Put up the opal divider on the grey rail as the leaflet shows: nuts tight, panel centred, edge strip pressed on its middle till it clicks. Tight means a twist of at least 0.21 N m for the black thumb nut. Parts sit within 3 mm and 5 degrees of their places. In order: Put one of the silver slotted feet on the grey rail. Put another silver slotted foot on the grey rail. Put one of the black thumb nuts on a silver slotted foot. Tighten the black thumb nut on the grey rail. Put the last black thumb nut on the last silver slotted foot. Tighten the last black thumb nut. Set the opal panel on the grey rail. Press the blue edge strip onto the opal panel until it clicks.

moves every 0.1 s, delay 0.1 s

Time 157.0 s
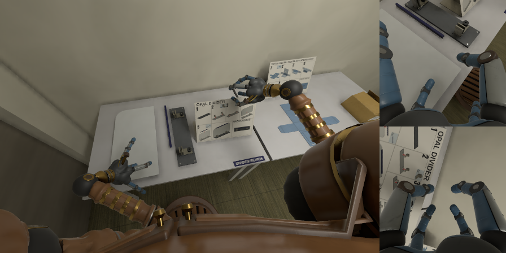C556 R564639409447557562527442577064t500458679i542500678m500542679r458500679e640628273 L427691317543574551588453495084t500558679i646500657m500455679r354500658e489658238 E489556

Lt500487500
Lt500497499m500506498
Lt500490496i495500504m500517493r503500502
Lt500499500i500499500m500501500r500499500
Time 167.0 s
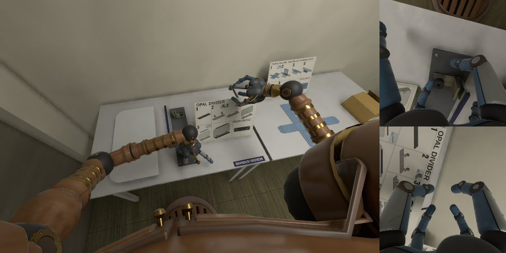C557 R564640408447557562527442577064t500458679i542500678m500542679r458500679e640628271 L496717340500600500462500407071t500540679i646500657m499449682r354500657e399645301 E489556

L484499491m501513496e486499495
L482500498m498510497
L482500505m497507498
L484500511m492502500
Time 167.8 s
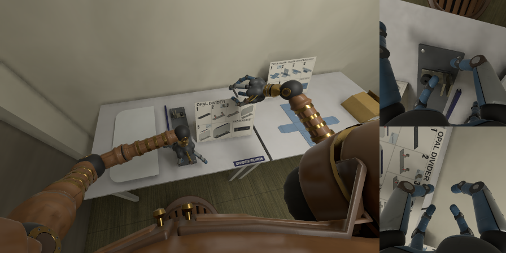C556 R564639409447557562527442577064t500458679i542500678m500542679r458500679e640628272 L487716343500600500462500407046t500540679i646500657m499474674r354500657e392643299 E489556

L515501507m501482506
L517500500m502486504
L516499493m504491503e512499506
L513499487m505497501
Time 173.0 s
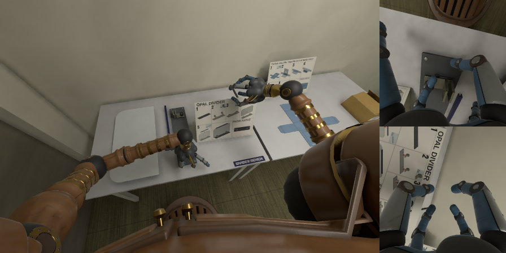C556 R564640408447557562527442577064t500458679i542500678m500542679r458500679e640628272 L489717337501600500462500408051t500540679i646500657m503469675r354500657e392645298 E489556

L494501516m494490504
L500501516m496487505e506495511
L502501515m499486505e507494512
L500501515m501487504
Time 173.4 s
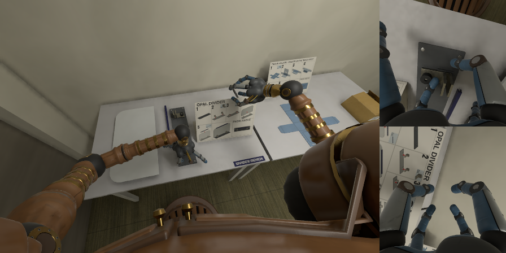C556 R564640409447557562527442577064t500458679i542500678m500542679r458500679e640628272 L487717343500600500462500407053t500540679i646500657m495467677r354500657e392643300 E489556

L503499513m502492502
L510498509m504500500
L517499503m504504499
L520499498m502505498
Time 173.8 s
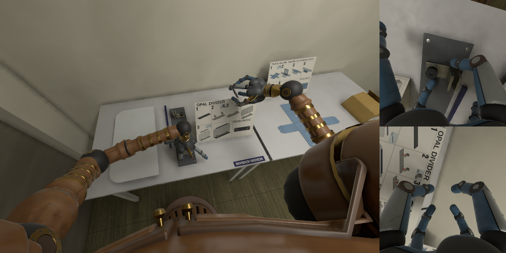C556 R564640408447557562527442577064t500458679i542500678m500542679r458500679e640628271 L489717349500600499462499407065t500540679i646500657m498455681r354500657e396641303 E489556

L516500496
hold
L501499498m500501500
L499499498
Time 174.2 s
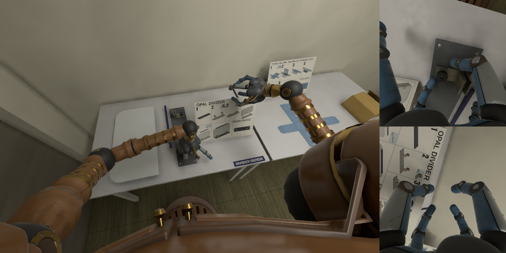C556 R564640408447557562527442577064t500458679i542500678m500542679r458500679e640628272 L496717349500600499463499407061t500540679i646500657m500460679r354500657e401642305 E489556

hold
hold
L500499500500491500500t500497500m500503500
L499499501500481500500t500495500m500505500e505508494
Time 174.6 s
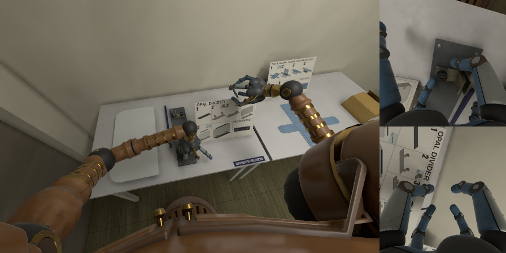C556 R564640408447557562527442577064t500458679i542500678m500542679r458500679e640628272 L496717348500600500462500407060t500540679i646500657m500460679r354500657e401642305 E489556

L499500501500475500500t500495500m500505500
L498499502500471500500t500495500m500505500
L499500501500470500500t500496500m500505500e510513487
L499500501501471501500t500493497i499500501m500510496r503500502
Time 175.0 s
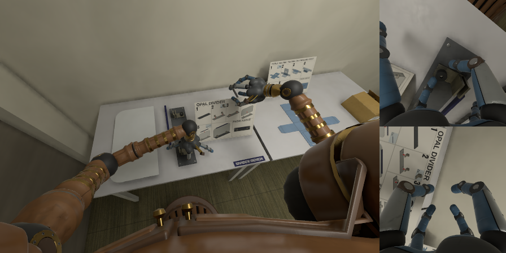C556 R564639408447557562527442577064t500458679i542500678m500542679r458500679e640628272 L496717349501600499498499400049t500534679i646500657m500465679r354500657e404647300 E489556

L499500502501471501500t500498500i500500501m500502500r501500500
L499500501500471500500t500494498m500509497r502500501e511511488
L499500501500474500500t500489495i494500505m500518492r504500504
L498500501501479500500t500502501i499500500m500498501r498500499
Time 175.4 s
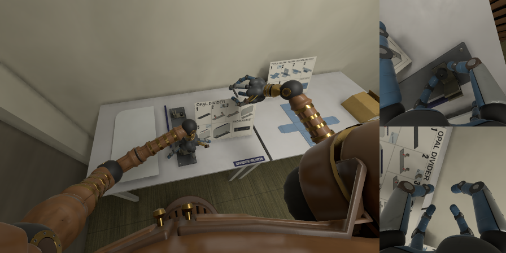C556 R564639408447557562527442577064t500458679i542500678m500542679r458500679e640628272 L496717351500600499542499409038t500528678i647500657m500471678r356500658e408653294 E489556

L499499499501488500500t500507503m500494503
Lt500509504i504500497m499491504
Lt500503501m499496501
Lm500499500
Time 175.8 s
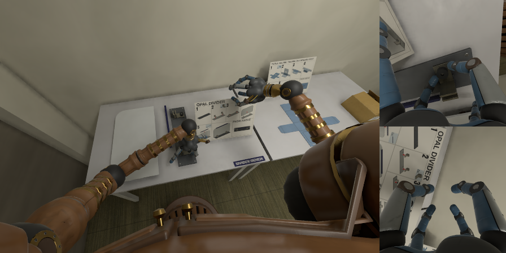C556 R564639408447557562527442577064t500458679i542500678m500542679r458500679e640628272 L495717351500600500560499420042t500531679i646500657m500470679r354500658e410655291 E489556

L499500499500500500500t500497500m500505499
Lt500495500m500506500
Lt500495500
Lt500495500m500505500
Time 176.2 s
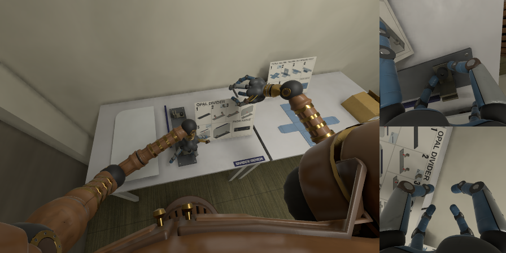C556 R564639408447557562527442577064t500458679i542500678m500542679r458500679e640628272 L495717351500600500560500420035t500528679i646500657m500473679r354500658e410655291 E489556

Lt500495500m500506500
Lt500495500m500503500
Lt500495500m500501499
Lt500499499m500504498
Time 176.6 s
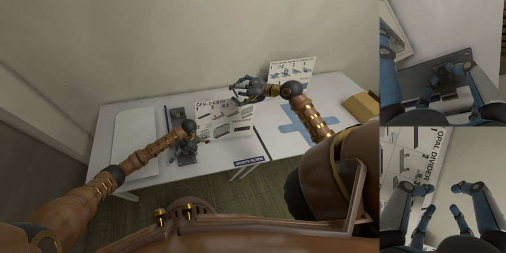C556 R564639408447557562527442577064t500458679i542500678m500542679r458500679e640628272 L495717351500600500560500420027t500522679i646500658m500476680r354500658e410655291 E489556

Lt500490494i498500502m500519491r502500502
Lt500481488i494500505m500533481r506500505
Lt500474483i491500508m500541471r508500506
Li492500507m500540472r508500506
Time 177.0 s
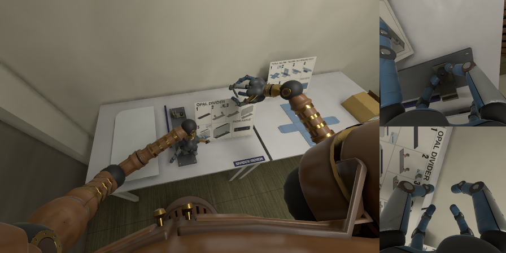C556 R564639408447557562527442577064t500458679i542500678m500542679r458500679e640628272 L495717351500600500560500420023t500520678i642500661m500478679r358500661e410655291 E489556

Li492500506r508500506
Li492500506r508500505
Lr508500505
Li498500501r508500505
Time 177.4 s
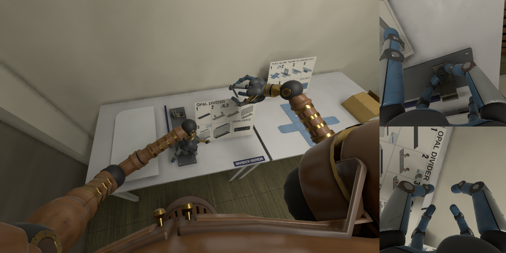C556 R564639408447557562527442577064t500458679i542500678m500542679r458500679e640628272 L495717351500600500560500420023t500520678i630500670m500478679r369500669e410655290 E489556

Lr508500505
Lr509500505
Li497500502r508500504
Li495500503r506500503
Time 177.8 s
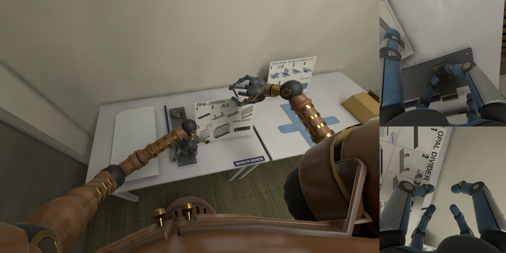C557 R564639408447557562527442577064t500458679i542500678m500542679r458500679e640628272 L495717351500600500560500420023t500520678i629500671m500478679r379500674e410655290 E489556

Li496500502r505500502
hold
Li498500501
L500498499500501500500i496500502
L500498499500505500500
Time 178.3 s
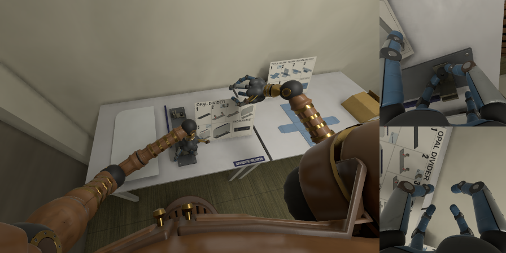C557 R564639408447557562527442577064t500458679i542500678m500542679r458500679e640628272 L495717351500600500560500420023t500520678i624500674m500478679r385500677e410655290 E489556

L500498499500508500500
L500498499500510500500i497500501
L500498499500510499500e496493509
L500498499500510499500
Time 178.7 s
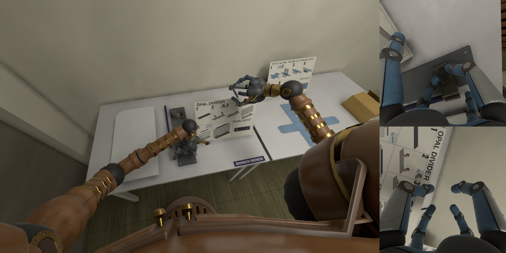C556 R564639408447557562527442577064t500458679i542500678m500542679r458500679e640628272 L495717351500600500551500414023t500520678i620500676m499478679r385500677e410654292 E489556

L500498498500511500500i497500501m504539473
L500498498500510500500
L500498499500510499500
L501498499500510499500
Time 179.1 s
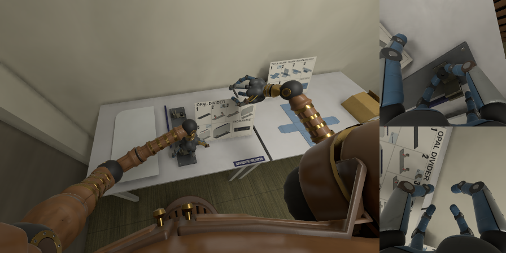C557 R564640408447557562527442577064t500458679i542500678m500542679r458500679e640628271 L496718351500600500537500407023t500520678i616500677m498478679r385500677e408652295 E489556

L501498499500510500500
L501498499500511500500
L501498499500511500500
L501498498500510499500e497493509
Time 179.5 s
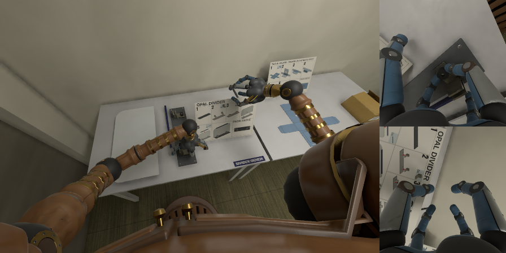C556 R564639408447557562527442577064t500458679i542500678m500542679r458500679e640628272 L496718351500600500522500402023t500520678i616500677m498478679r385500677e407650297 E489556

L501498498500510499500
L502498499500510499500
L502498498500509500500t499475484m505539473
L501498498500506500500
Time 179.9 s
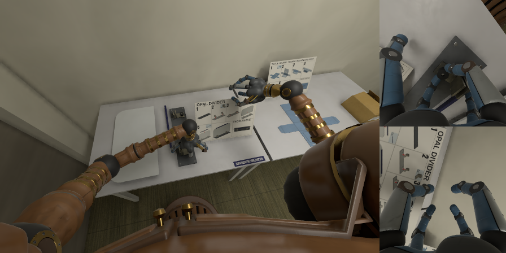C557 R564639408447557562527442577064t500458679i542500678m500542679r458500679e640628271 L496717351500600500507500400023t500520678i616500677m497478679r385500677e405648300 E489556

Lm507539472
hold
hold
L502498498500504499500
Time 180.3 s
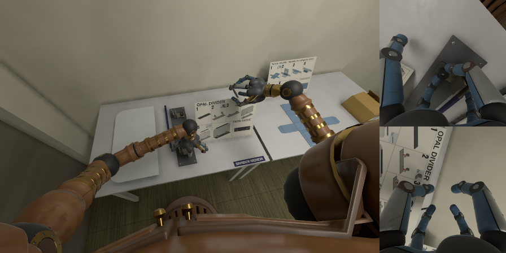C557 R564639408447557562527442577064t500458679i542500678m500542679r458500679e640628271 L496717351500600500502500400023t500520678i616500677m497478679r385500677e405647300 E489556

L502498498500508499500
L502498498500510500500t499475483m508539472
L502498498500510500500t499475483
L502498498500510499500t499475484
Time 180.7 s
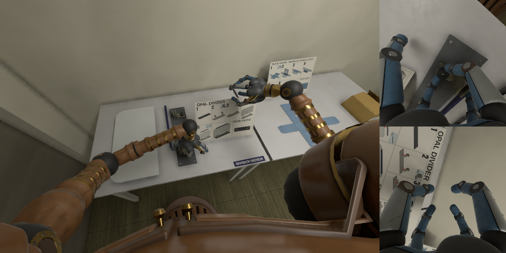C557 R564639408447557562527442577064t500458679i542500678m500542679r458500679e641628271 L496717351500600500492500400023t500520678i616500677m497478679r385500677e404646302 E489556

L502498498500510499500t499475484
L502498498500510499500t499475484
L502498498500510499500t499475484e498492508
L502498498500510499500t498475484
